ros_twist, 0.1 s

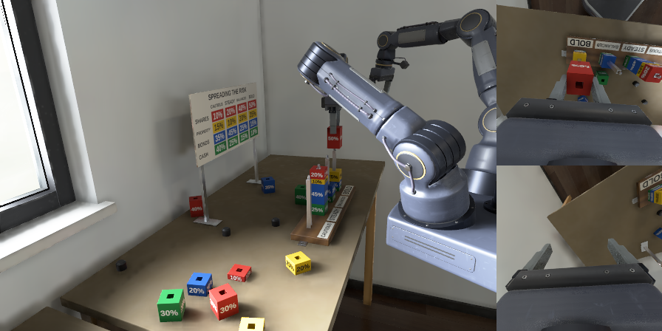R 578 -330 324, 17 2 -99, -11 99 0, 110. L 516 -8 250, 0 0 -100, -51 86 0, 44. Base. Camera -318 910 493, 80 -52 -29, -56 -83 -6

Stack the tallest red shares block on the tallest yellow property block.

right_twist: {linear: {x: 0.000, y: 0.003, z: 0.001}, angular: {x: 0.00, y: 0.00, z: 0.00}}
right_gripper: {position: 0.110}
left_twist: {linear: {x: 0.000, y: 0.001, z: -0.025}, angular: {x: 0.00, y: 0.00, z: 0.00}}
left_gripper: {position: 0.033}
cmd_vel: {linear: {x: 0.000, y: 0.000}, angular: {z: 0.00}}
